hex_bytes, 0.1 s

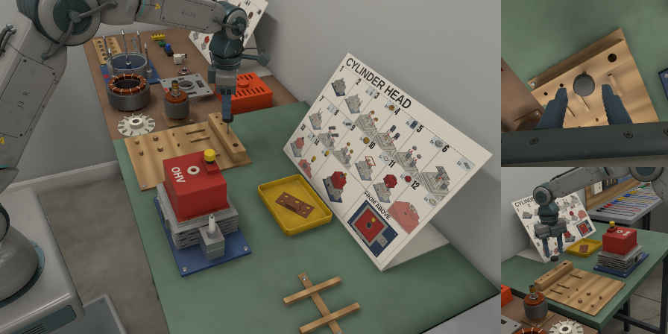R -33 532 832, 0 100 0, 0 0 -100, 44. Base. Camera 1454, 3 66 75, 100 -5 0

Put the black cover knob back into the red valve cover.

7FE8008487F87F88019AA800800800
